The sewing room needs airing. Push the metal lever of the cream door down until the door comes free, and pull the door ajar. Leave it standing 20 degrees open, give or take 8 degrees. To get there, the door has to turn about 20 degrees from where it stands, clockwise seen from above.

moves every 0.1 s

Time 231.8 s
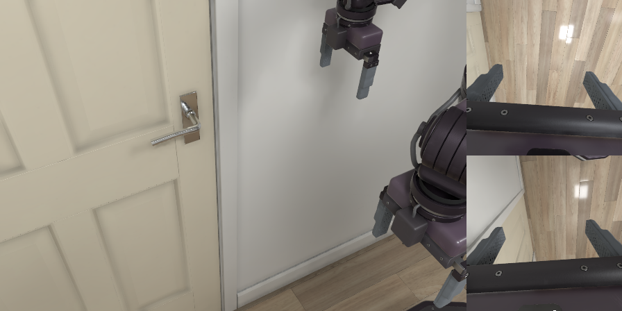C544 R552641447500600500545500411110e622568480 L557641341500600500545500411110e634572324

R502499500 L502499500
R501500500500499502500
R498501500501496504500 L502500499
R495503501502493507500
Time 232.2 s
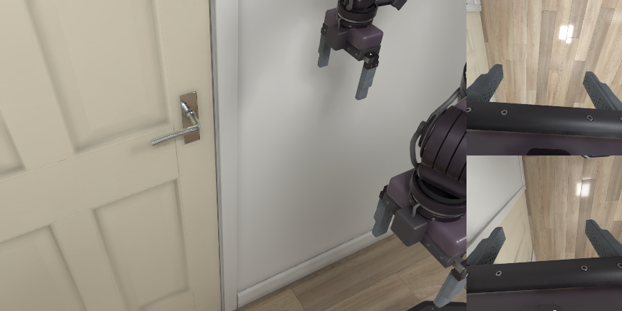C544 R551642447496600501549503413110e622569481 L557641341500600500545500411110e634572325

R492505502502490511500
R490507503502488513500
R489506503502487514500
R489506502502488514500e505517518
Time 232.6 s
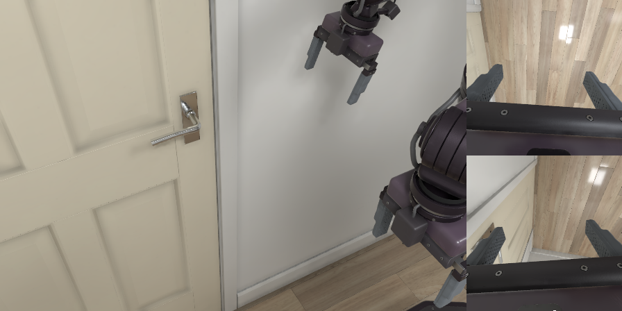C544 R546645448476597501562516423110e626574487 L557641341500600500545500411110e634572325

R489507502502489514500e501523521
R488508501502489514500e502523520
R487507501502489515500
R487507501503490515500
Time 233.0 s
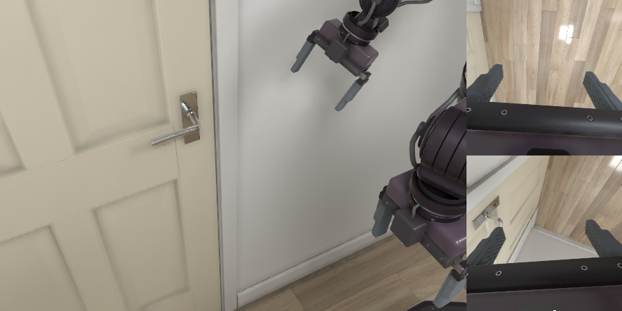C544 R540648449458591498569531434110e629583496 L556641341500600500545500411110e633572324

R487507501503490515500
R486508501502490516500
R485509500501491516500
R484509500502492517500
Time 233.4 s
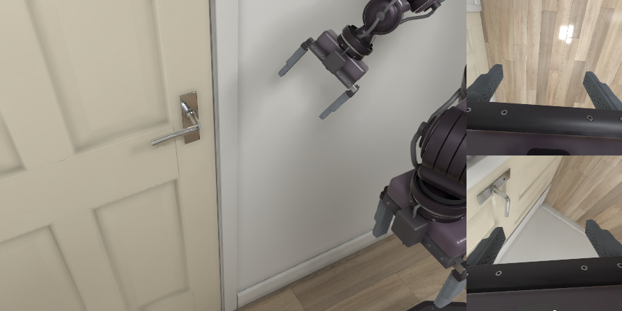C544 R533652449438579493568549445110e634591501 L557641341500600500545500411110e633572324

R483510500502493517500
R481511500502494517500
R479512499503495518492
R477513499504497518500
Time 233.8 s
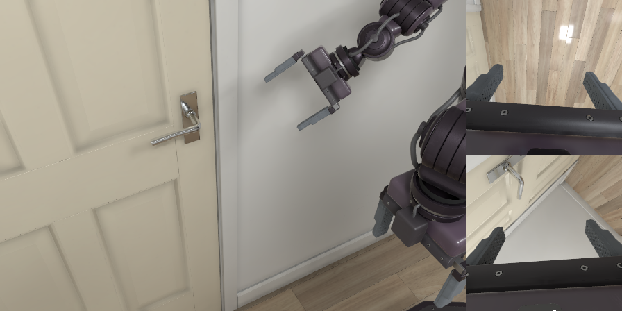C544 R523658449419557489555570455110e636597503 L557641341500600500545500411110e633572324

R474515499504499518484
R471517500505501517500
R468517500506504517486
R466518499508508515500
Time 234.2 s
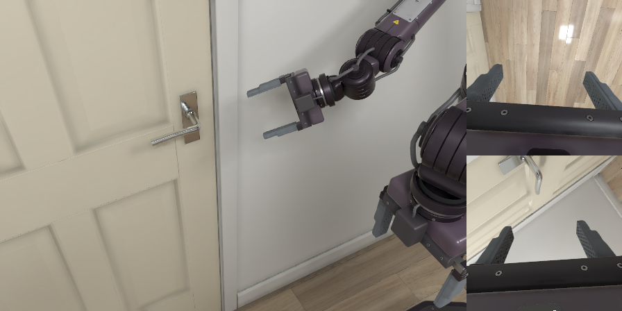C544 R508666449407535496534585460086e623604506 L557641341500600500545500411110e633572324

R465519499509511512492
R466519499510512509500
R467517499511513507492
R470514498511513505500
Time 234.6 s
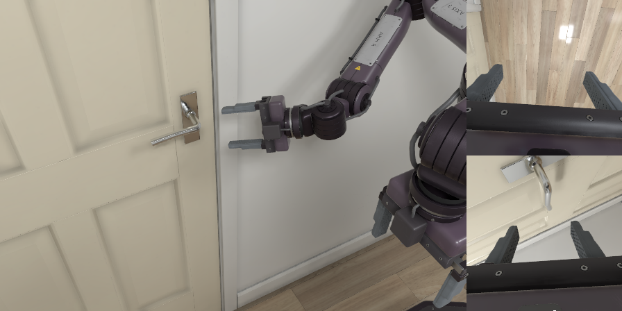C544 R494673449404523516517593468070e600622502 L556641341500600500545500411110e634572324

R475512498510512502500
R482509499508510501500
R489505499505507501500
R495502499503503500500
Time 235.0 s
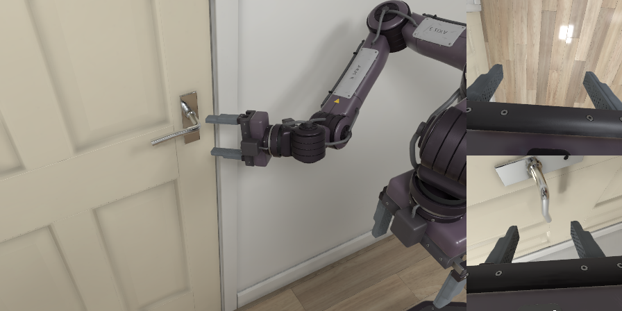C544 R485678448407519533512597477070e589638495 L556641341500600500545500411110e634571324

R499499500501501500500
hold
hold
hold
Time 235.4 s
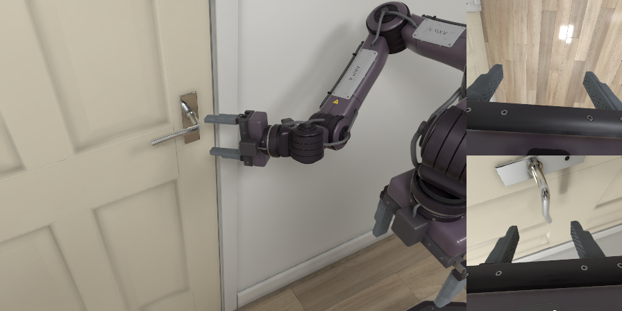C544 R485678448408519533512597477070e588639494 L557641341500600500545500411110e634571324

hold
R502499499
R503499498
hold
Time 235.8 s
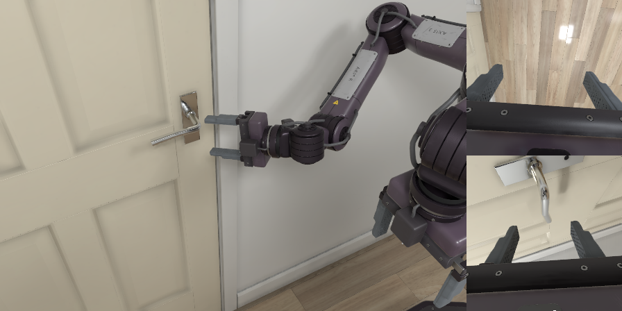C544 R485678448408519533512597477070e588639494 L557641341500600500545500411110e634572324

R502498499
hold
hold
R487501502501500499496
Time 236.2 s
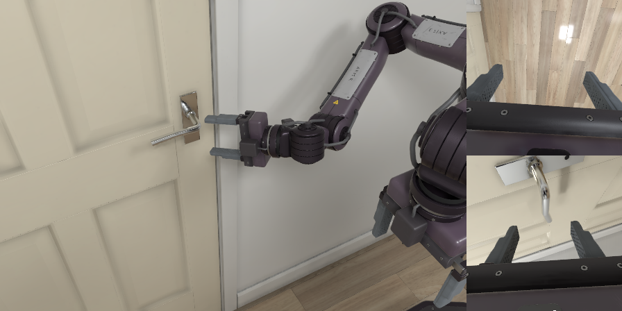C544 R484678448408519533512597478070e588639494 L557641341500600500545500411110e634572324

R472504505502500497492
R468506506502500496500
R469506505501500497484
R469505504501500497500
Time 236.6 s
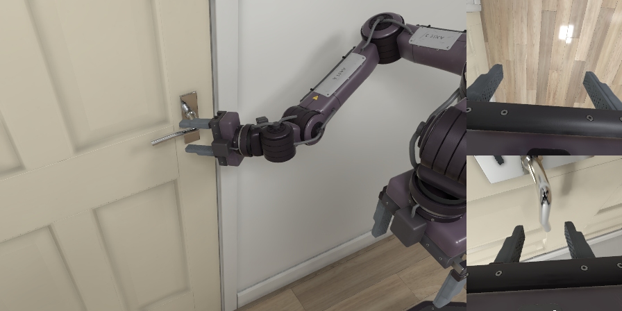C544 R469681451409522534516597480054e585643490 L556641341500600500545500411110e634572324

R470505504501499497492
R472505504501499498500
R475505504501500498492
R482503502
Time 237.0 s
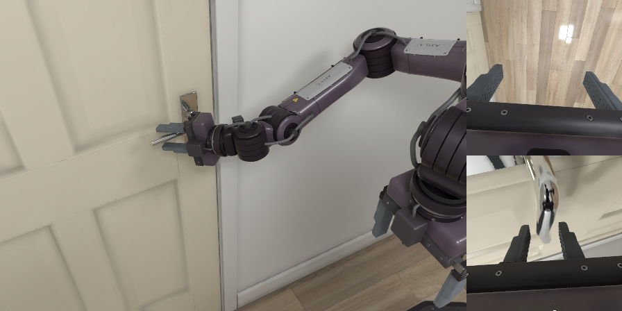C544 R457684453410525535520596482038e581648484 L557641341500600500545500411110e634571324

R490501501500500500462
R496499500
R499498500
hold
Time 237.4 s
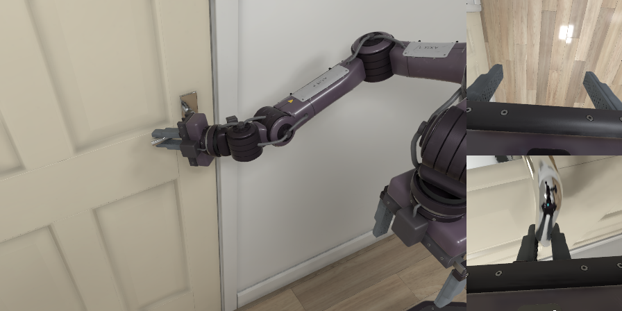C544 R455684453410526534521596482016e579650482 L557641341500600500545500411110e634571324

hold
hold
R501505501503500494500
R502511501506500488500
R503514502508500485500
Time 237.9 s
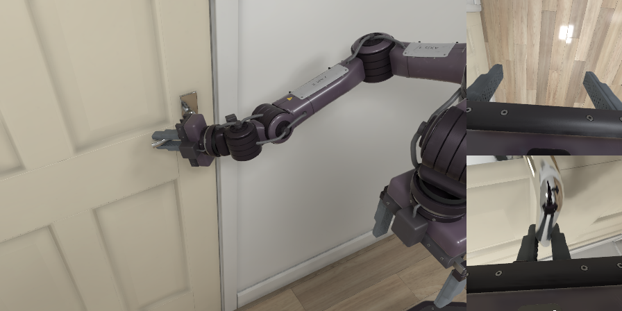C544 R455686453412532535529595486016e579650481 L557641341500600500545500411110e634571324

R504515502509500484500
R505515503509500484500
R506514503509500484500
R507514504509500484500
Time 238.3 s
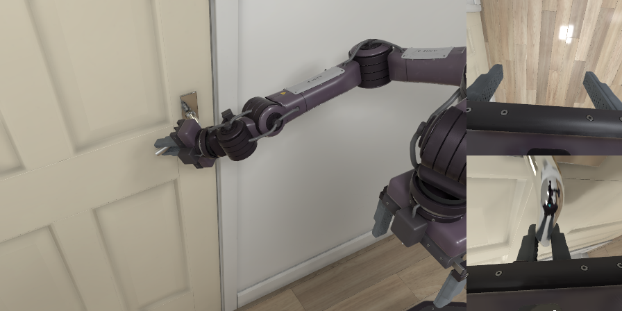C544 R456692454420545539548588496016e577652478 L557641341500600500545500411110e634572324

R508514504509500484500
R509513505509501484500
R510512504508501485500
R509508502506501488500
